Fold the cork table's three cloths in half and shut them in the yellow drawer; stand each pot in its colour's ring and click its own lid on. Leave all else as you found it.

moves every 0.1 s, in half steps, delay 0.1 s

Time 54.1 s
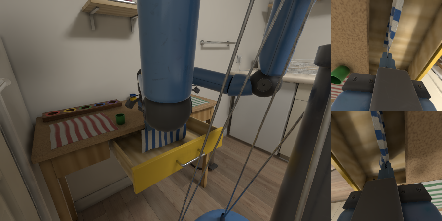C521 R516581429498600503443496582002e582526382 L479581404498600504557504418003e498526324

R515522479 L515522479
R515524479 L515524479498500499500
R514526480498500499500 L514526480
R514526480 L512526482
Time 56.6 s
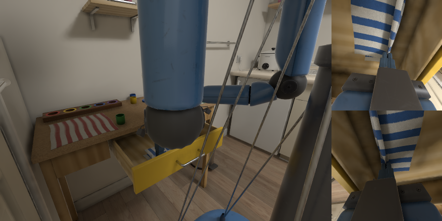C521 R527603413500600500443500582002e595526374 L490603388500600500557500418003e500526310

R503508495 L503508495
R502508497 L503508495
R502506497 L503508495
R501504498
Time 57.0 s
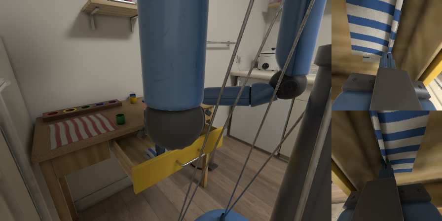C521 R528605412500600500443501582002e595526374 L491604387500600500557500418003e500526310

hold
hold
R500498500500500500520 L500500500500498500520
hold
hold
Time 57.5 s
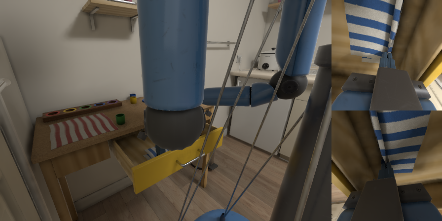C521 R528605412500600500443500582002e595526374 L491605386500600500557500418003e500526309

hold
hold
R500500500
hold
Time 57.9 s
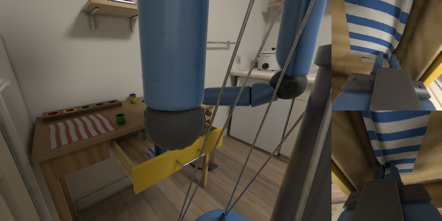C521 R528605412500600500443500582022e595526374 L491605386500600500557500418023e500526309

hold
R502492497 L502490497
R505482493 L505480493500502500500
R505470493 L505470493
R503460495 L503462495
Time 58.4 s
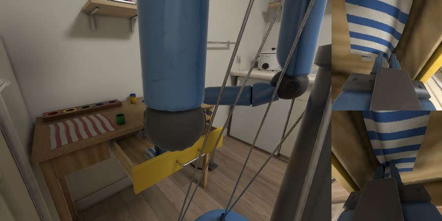C521 R528603411500600500443500582022e596526373 L492603386500600500557500418023e500526308

R501456498 L501456498
R499458502500500500506 L497456501500500500506
R497458505 L494458505
R494458508500500500511 L494458508498500499511
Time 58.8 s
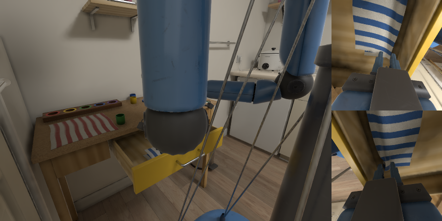C521 R529594411500600500443500582022e598526372 L492594385500600500557500418023e500526306

R492458512 L495458511
R492458512500500500505 L492458512500500500509
R491460513 L490460515
R489462516500500500506 L488462518500500500505
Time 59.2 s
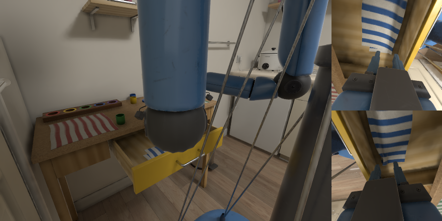C521 R527584413500600500443500582038e597526373 L490584387500600500557500418038e500526308

R485462519 L486462520
R484464520501500498504 L485464521500500500505
R485468521 L485468521
R488472518 L488472518
